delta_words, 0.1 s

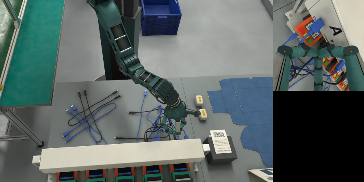R 207 920 345, 6 79 -61, -84 -29 -46, 1, tips 0 -9 137, 6 4 135, -9 5 137. Base. Camera 1086, 4 85 52, 100 -4 0

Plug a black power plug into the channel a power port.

R left 2 down 3 near 2 close 1t500507495i495497497m508495494 B500500500
